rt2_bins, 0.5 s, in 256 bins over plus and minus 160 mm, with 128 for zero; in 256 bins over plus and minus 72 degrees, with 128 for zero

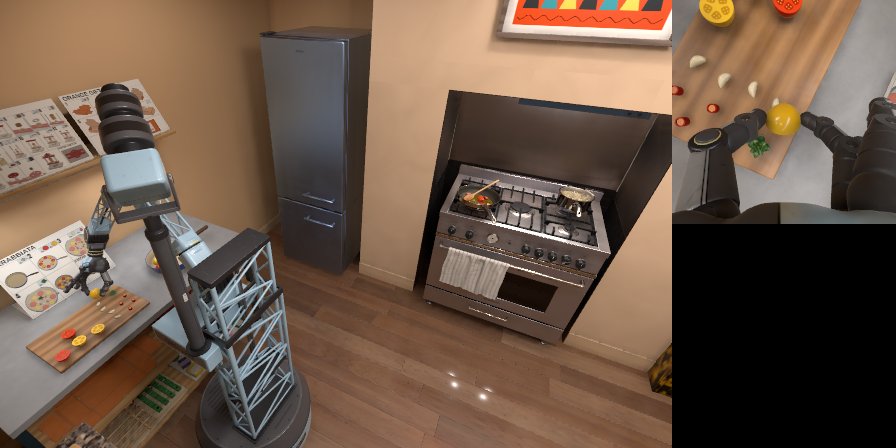R 701 196 82, -15 46 -88, 89 45 9, 44, tips 0 -36 176, 30 114 166, 0 32 178, -30 111 167. Base. Camera -882 619 1288, 41 -71 -57, -86 -50 0

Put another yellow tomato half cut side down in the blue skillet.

0 134 28 142 129 126 129 206 128 128 128 128 128 128 128 128 128 128 128 128 128 128 128
